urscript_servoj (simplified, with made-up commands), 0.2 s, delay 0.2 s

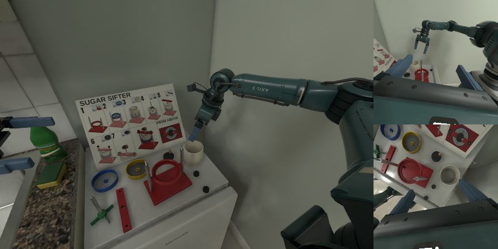R joints 95 63 -96 96 -84 69 -11, 523 -303 1079, 26 24 -94, 68 -73 0, 110. L joints 46 30 -17 88 -57 88 -61, 471 114 1227, -18 -98 -10, -98 19 -10, 110. Torso joints 492. Base. Head -28 35. Camera 108 -42 1438, 73 -38 -57, -46 -89 0
right: servoj([1.6637, 1.1065, -1.6692, 1.6827, -1.4672, 1.1982, -0.1916])
right: rq_move(0)
left: servoj([0.7978, 0.5212, -0.2946, 1.5360, -0.9985, 1.5395, -1.0673])
left: rq_move(0)
set_torso([0.492])
set_base([0.000, 0.000, 0.0000])
set_head([-0.4827, 0.6067])

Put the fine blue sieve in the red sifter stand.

right: servoj([1.6659, 1.1076, -1.6692, 1.6891, -1.4703, 1.1994, -0.1857])
left: servoj([0.7944, 0.5242, -0.2913, 1.5407, -0.9963, 1.5390, -1.0666])
set_base([0.023, -0.021, -0.0169])
